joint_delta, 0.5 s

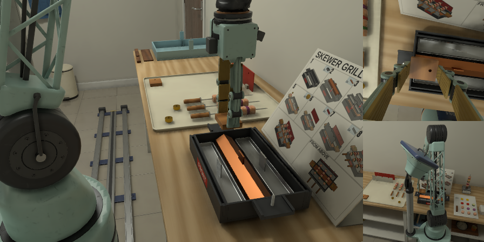R joints -23 13 135 0 32 24, 471 189 132, 0 0 -100, -1 -100 0, 69. Torso joints 16. Base. Camera 208 -504 482, 17 88 -45, 98 -20 -3

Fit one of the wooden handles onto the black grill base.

R500499500501499498490 B500526500
